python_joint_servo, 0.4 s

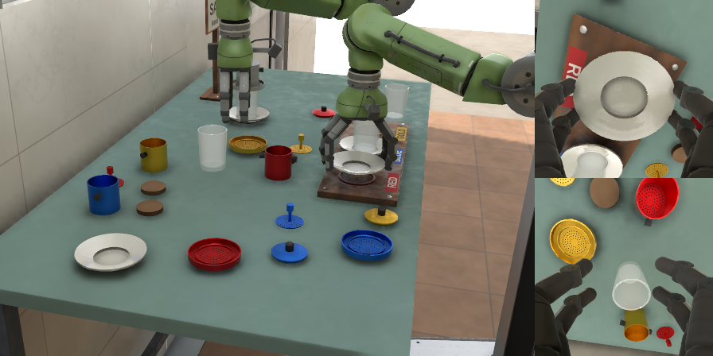R joints -14 17 38 45 135 126 60, 577 -71 124, -2 -1 -100, 0 100 -1, 65, tips 19 -40 146, 18 41 146, -18 41 146, -18 -41 146. L joints -35 -22 34 92 131 131 -6, 338 23 59, 0 1 -100, 99 12 0, 98, tips 19 57 147, 18 -57 147, -18 -56 148, -18 57 147. Torso joints 799. Base. Camera 502 1207 557, 1 -91 -42, -100 -2 2
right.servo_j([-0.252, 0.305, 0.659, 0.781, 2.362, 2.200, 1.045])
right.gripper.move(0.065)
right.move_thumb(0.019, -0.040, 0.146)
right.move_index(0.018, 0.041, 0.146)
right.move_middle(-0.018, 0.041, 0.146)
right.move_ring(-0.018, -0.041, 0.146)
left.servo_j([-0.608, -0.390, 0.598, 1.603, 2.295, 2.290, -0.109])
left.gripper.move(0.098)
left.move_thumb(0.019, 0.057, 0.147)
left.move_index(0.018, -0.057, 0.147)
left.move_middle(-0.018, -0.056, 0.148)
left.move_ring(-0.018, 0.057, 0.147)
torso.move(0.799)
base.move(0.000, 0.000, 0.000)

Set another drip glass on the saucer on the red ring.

right.servo_j([-0.248, 0.561, 0.467, 0.591, 2.490, 1.979, 1.169])
left.servo_j([-0.645, -0.367, 0.571, 1.594, 2.326, 2.261, -0.050])
left.gripper.move(0.083)
left.move_thumb(0.019, 0.051, 0.147)
left.move_index(0.018, -0.046, 0.148)
left.move_middle(-0.018, -0.047, 0.148)
left.move_ring(-0.018, 0.046, 0.148)
